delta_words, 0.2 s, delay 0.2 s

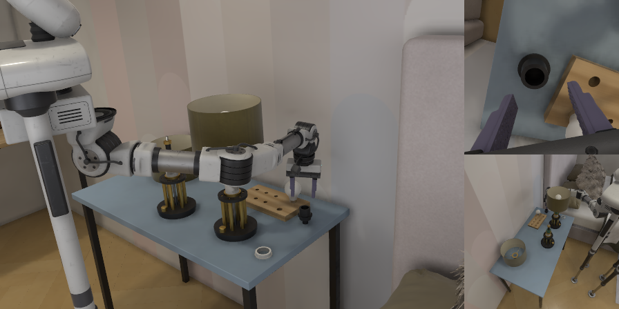R 182 690 1405, -4 99 10, -97 -6 22, 58. Base. Camera 802, -3 35 94, 100 8 0

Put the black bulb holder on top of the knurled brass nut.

R right 6 down 23 away 2 tipnear 5 ccw 5 tipright 3 B500500500
